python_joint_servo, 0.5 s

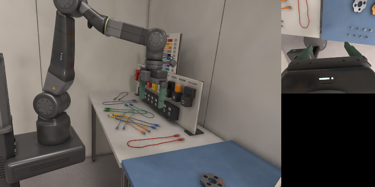R joints 41 20 82 0 78 -41, 354 -339 1135, 0 0 -100, 0 -100 0, 110. Torso joints 479. Base. Camera -56 -853 1328, 56 79 -25, 83 -56 7
arm.servo_j([0.708, 0.350, 1.423, 0.000, 1.369, -0.708])
arm.gripper.move(0.110)
torso.move(0.479)
base.move(0.000, 0.000, 0.000)

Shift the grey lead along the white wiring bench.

arm.servo_j([0.709, 0.351, 1.423, 0.000, 1.368, -0.709])
base.move(0.035, 0.153, -0.080)
